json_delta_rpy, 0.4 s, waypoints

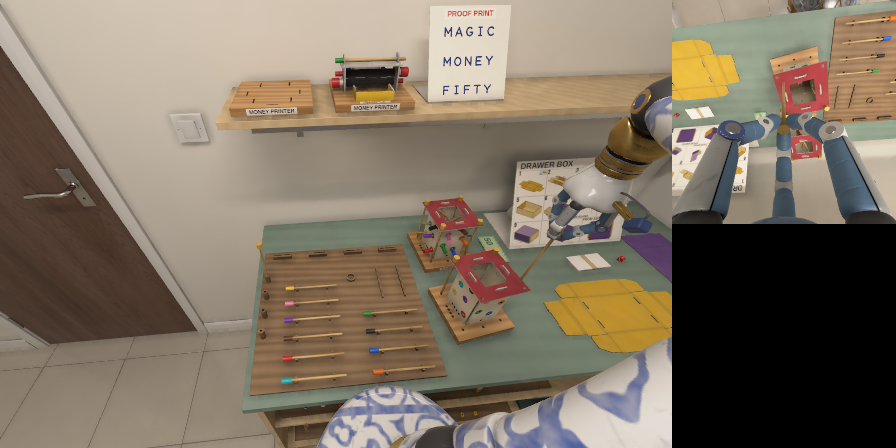R 412 -301 1167, 8 0 -100, 52 85 5, 9, tips 0 -13 146, 10 6 147, -12 6 146. Base. Head -2 43. Camera 23 148 1562, 73 -2 -68, -3 -100 0

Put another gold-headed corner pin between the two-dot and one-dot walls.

{"arm": {"position": {"x": 0.7, "y": -5.6, "z": -5.2}, "rotation": {"roll": -0.5, "pitch": 0.0, "yaw": -0.7}, "grip": 0.00, "thumb": {"thumb_x": 0.0, "thumb_y": 9.6, "thumb_z": -5.0}, "index": {"index_x": -14.8, "index_y": -7.2, "index_z": -8.1}, "middle": {"middle_x": 13.9, "middle_y": -8.1, "middle_z": -8.4}}, "base": {"forward": 0.0, "left": 0.1, "turn_left": 0.0}, "head": {"pan": -0.1, "tilt": 0.0}}
